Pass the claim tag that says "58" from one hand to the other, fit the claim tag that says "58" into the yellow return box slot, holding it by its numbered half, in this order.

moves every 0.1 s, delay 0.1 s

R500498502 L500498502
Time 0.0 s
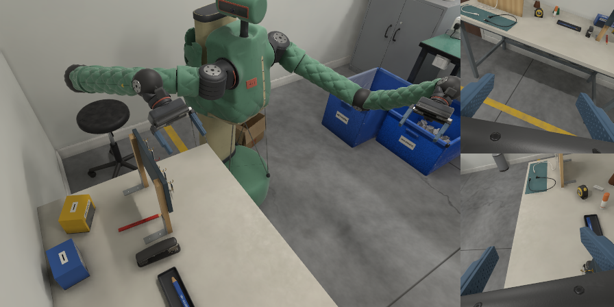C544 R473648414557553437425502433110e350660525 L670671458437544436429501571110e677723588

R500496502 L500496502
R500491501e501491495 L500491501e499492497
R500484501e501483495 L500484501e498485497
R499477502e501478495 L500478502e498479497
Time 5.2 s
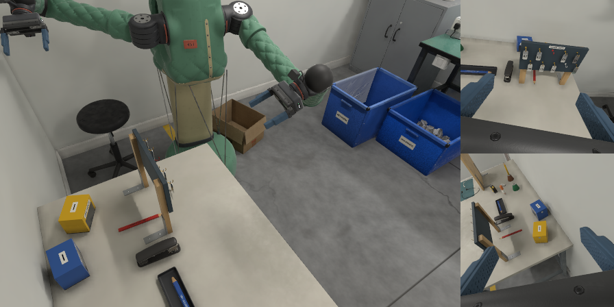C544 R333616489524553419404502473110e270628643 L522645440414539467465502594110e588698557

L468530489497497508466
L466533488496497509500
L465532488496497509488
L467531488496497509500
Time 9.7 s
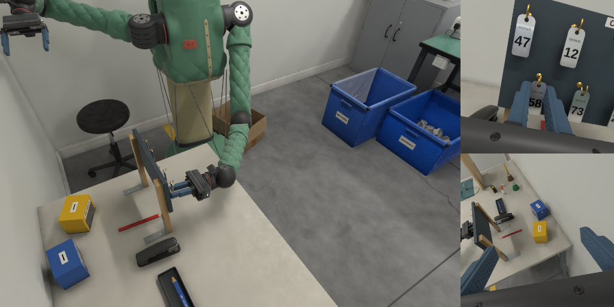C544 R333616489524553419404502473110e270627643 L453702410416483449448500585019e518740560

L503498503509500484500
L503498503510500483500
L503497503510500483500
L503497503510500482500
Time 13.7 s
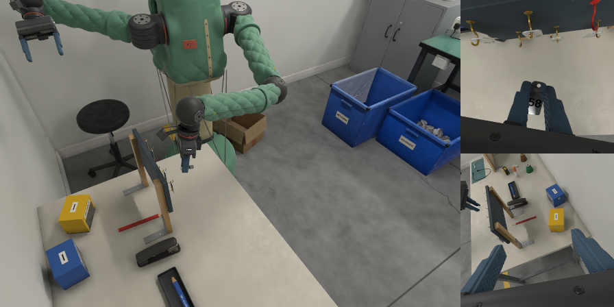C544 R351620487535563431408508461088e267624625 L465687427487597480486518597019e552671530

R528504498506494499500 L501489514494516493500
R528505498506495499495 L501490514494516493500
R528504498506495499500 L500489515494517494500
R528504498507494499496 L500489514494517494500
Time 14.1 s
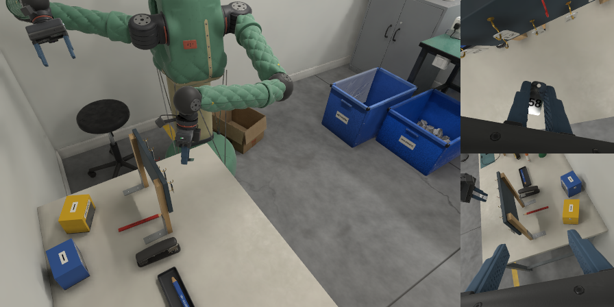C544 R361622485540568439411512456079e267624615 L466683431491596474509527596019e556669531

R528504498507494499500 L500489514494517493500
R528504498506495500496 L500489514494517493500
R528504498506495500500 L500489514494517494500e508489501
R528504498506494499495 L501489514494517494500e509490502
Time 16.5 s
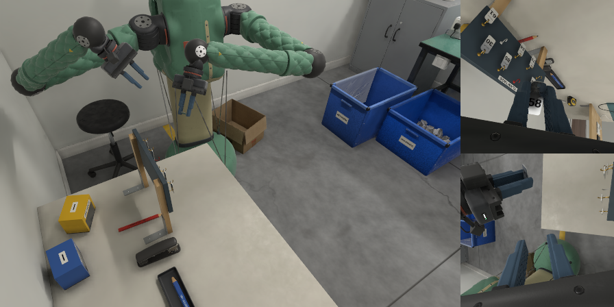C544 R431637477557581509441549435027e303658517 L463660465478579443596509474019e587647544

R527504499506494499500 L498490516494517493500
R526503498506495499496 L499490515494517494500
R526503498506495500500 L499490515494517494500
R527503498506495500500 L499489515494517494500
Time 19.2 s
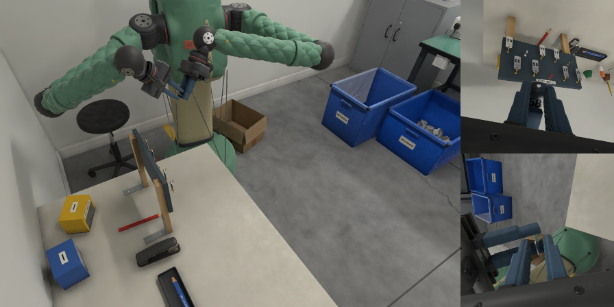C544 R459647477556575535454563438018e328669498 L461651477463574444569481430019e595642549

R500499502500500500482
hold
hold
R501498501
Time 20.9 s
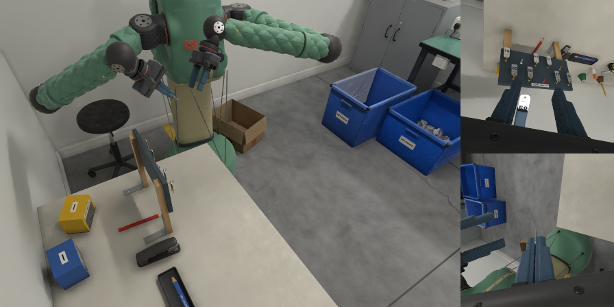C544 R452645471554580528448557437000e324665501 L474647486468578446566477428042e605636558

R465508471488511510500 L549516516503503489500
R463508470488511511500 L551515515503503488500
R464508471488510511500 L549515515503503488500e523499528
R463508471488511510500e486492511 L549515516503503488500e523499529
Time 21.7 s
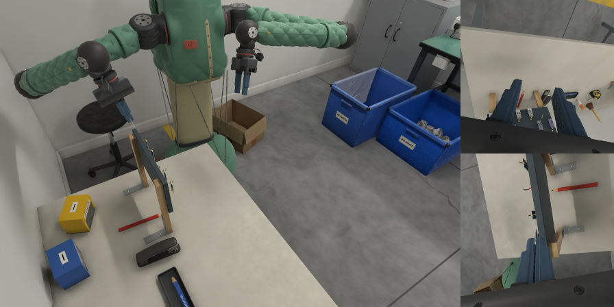C544 R420653444529594483418516446000e308657512 L516661499493589454550463421042e627635586

R462507471488511511500 L545514514503502490500
R462507471488511511500 L538510512502502491500
R463511473491510509500 L528507509501501493500
R465516476495509507500 L517504506501501496500
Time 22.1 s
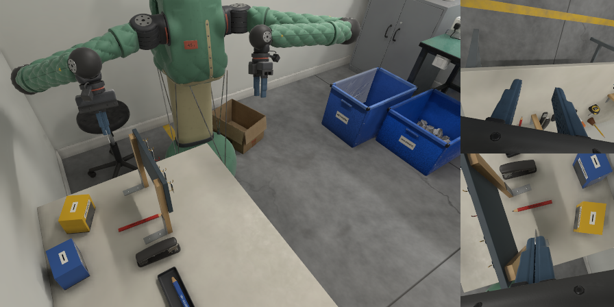C544 R404656431511593464409495459000e303656517 L535667505505591458541460418042e635636599

R466524479500509505500 L508501503
R468530482505508503500
R469537485509508500500
R471539487512507499500
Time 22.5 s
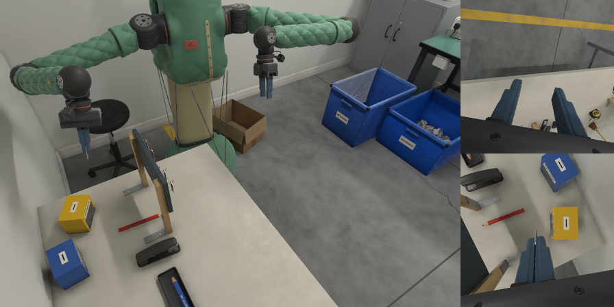C544 R389667421499593463405488471000e300657520 L539668506507591459539459417042e636636602

R471540488513507498500e504508497
R472541488513507498500e506509495 L501499502
R472541489513507498500e507510494
R474540490512507499500
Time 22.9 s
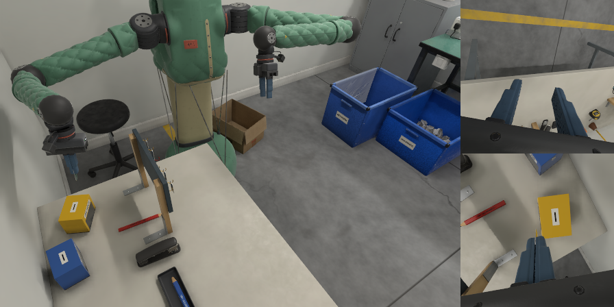C544 R376685415499598482402495479000e299659521 L539668506507591459539459417042e636636602

R478537491510506499500
R483537493508504499500
R490531496505502499500
R495524499502501500500
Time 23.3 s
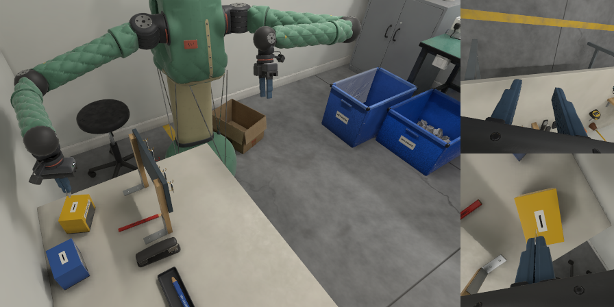C544 R366703410500600498401500487000e302664520 L539668506507591459539459417042e636636602

R498515501
R500509502
hold
hold
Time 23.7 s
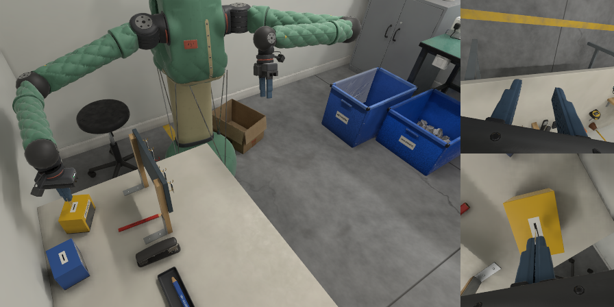C544 R365711410500600500401500488000e302666520 L539668506507591459539459417042e636636602

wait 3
L500499502
R500497501
hold
L501499501
R501498501
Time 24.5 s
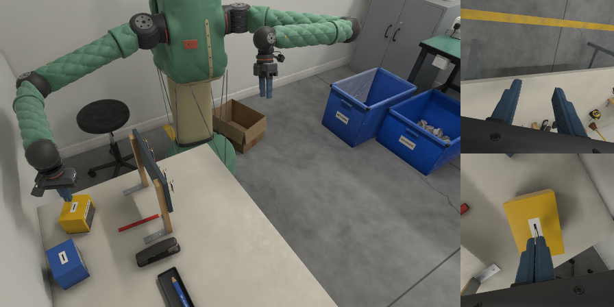C544 R365711409500600500401500488000e302666520 L539668506507591459539459417042e636636602

hold
R501500501
R501502502
R501503502
R501503502501500500500
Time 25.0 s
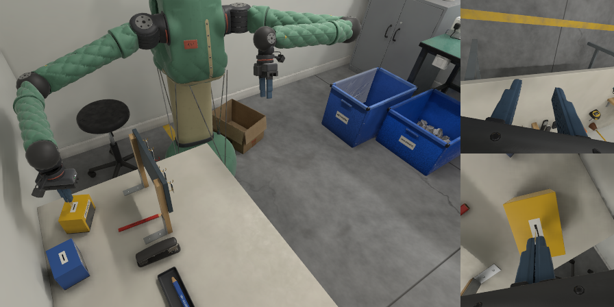C544 R365712409500600500401500488000e302666520 L539668506507591459539459417042e636636602

R501504501
R501504501
R500503502
R500503502
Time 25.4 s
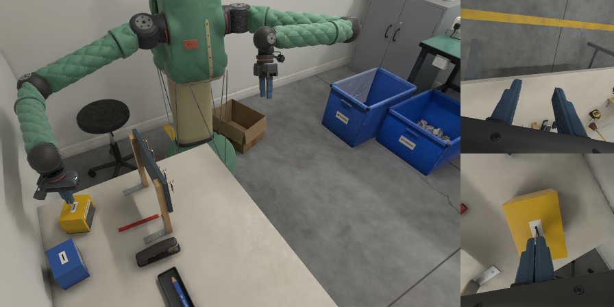C544 R365715409500600501401500488000e302667519 L539668506507591459539459417042e636636602

R500503501
R501503501
R501503501
R500504501
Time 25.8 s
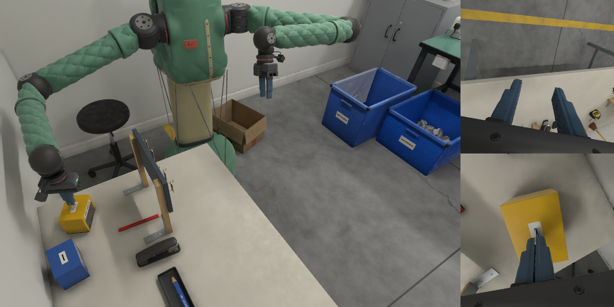C544 R365717410500600501401500488000e302668520 L539668506507591459539459417042e636636602

R500503502
R500503502
R501503501
R501503501
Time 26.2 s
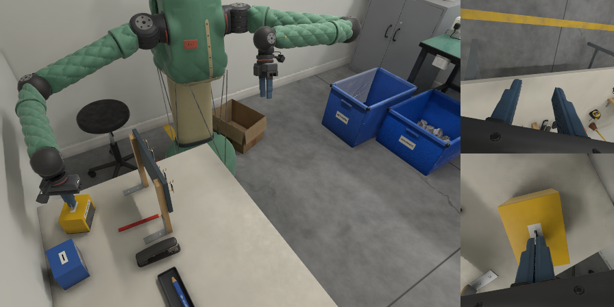C544 R365719410500600501401500488000e302668520 L539668506507591459539459417042e636636602

R500503501
R500503501
hold
hold
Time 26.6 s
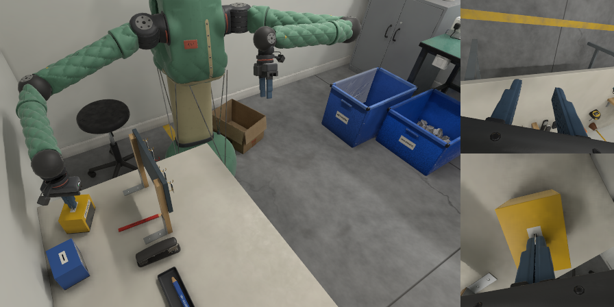C544 R365722409500600501401500488000e303669520 L539668506507591459539459417042e636636602

hold
R500498502499500500540
hold
hold
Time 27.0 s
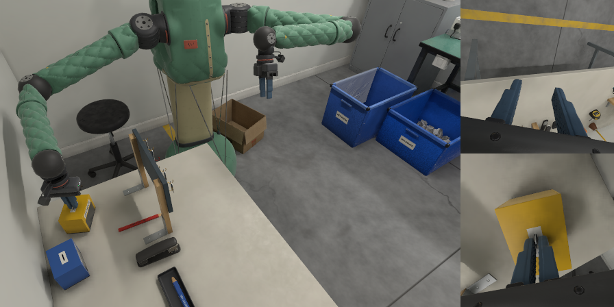C544 R365722410500600500401500488028e302669520 L539668506507591459539459417042e636636602

R501498501
hold
hold
R500494501
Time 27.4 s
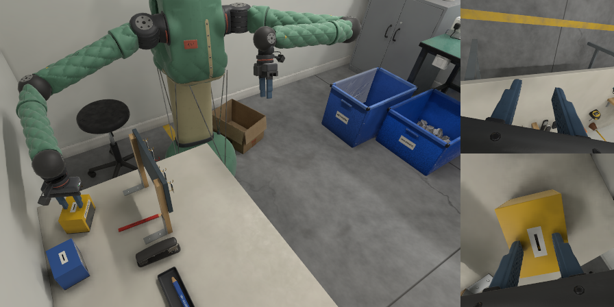C544 R365722410500600500401500488040e302669520 L539668506507591459539459417042e636636602

R500486501
R501476503498500500500
R501466504496500501500
R501459506491500502500e494486503
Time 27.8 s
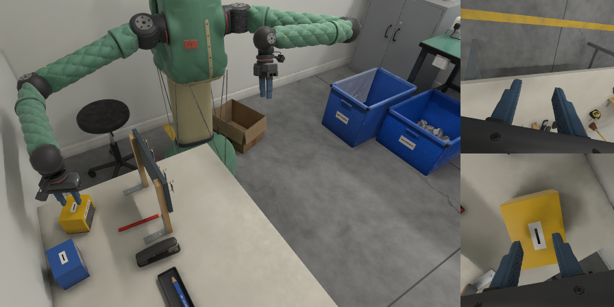C544 R365715410500600498401500488040e302668520 L539668506507591459539459417042e636636602

R502460508487500502500
R502461510484500502500
R502464510484500503500
R501470508486500503500
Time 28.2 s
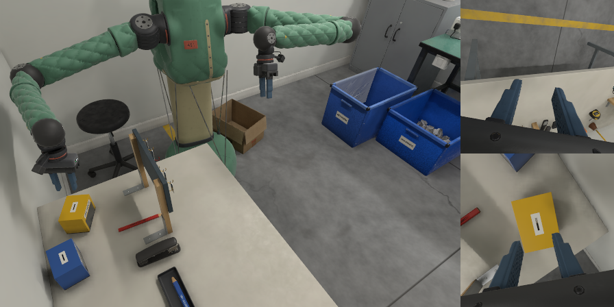C544 R366699413497598478401494489040e295660526 L539668506507591459539459417042e636636602

R502478505490500501500
R502487503494500500500
hold
hold
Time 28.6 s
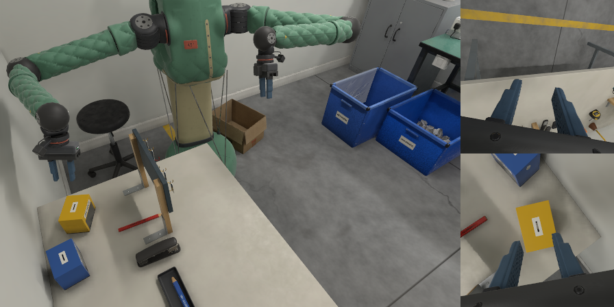C544 R366691415495594466401491490040e291657532 L539668506507591459539459417042e636636602

R500498502
hold
hold
hold
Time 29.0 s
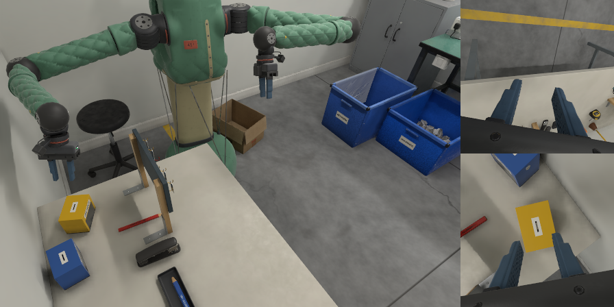C544 R366691415495594466401491490040e290657532 L539668506507591459539459417042e636636602

hold
hold
hold
hold
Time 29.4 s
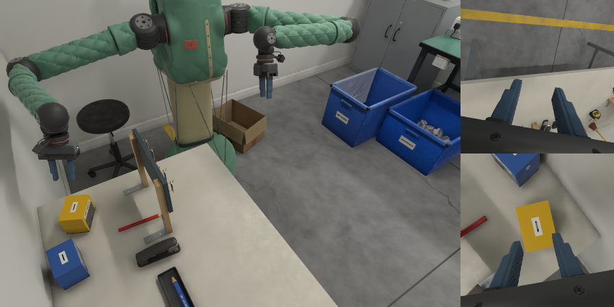C544 R366691415495594466401491490040e290657532 L539668506507591459539459417042e636636602

hold
hold
hold
hold
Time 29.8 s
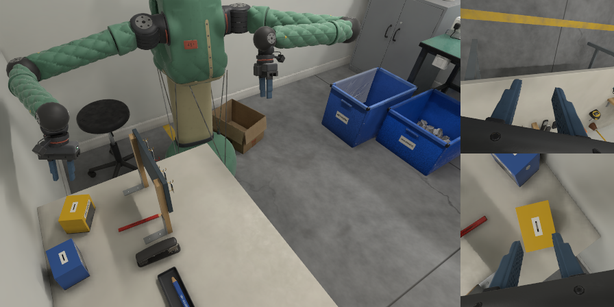C544 R366691415495594466401491490040e290657532 L539668506507591459539459417042e636636602

done
